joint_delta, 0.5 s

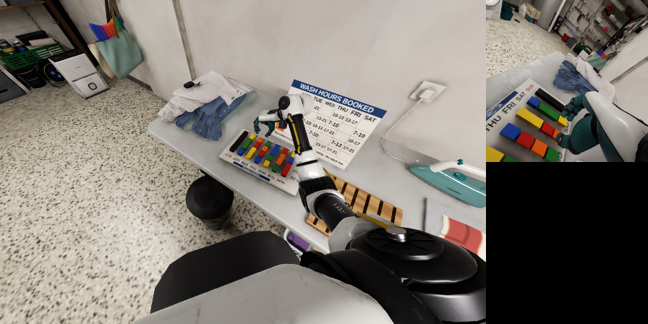R joints 35 21 86 49 -85 -37, 587 -285 883, 8 7 -99, 74 66 10, 29, tips 15 24 125, 24 69 126, 6 69 125, -10 40 63, -21 39 58. Torso joints 328. Base. Head -17 52. Camera 87 -27 1419, 55 -18 -81, -30 -95 1

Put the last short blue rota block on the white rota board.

R526570445571505463500t500500500i500500500m500500500r500500502l500500501 B500500500 E500499
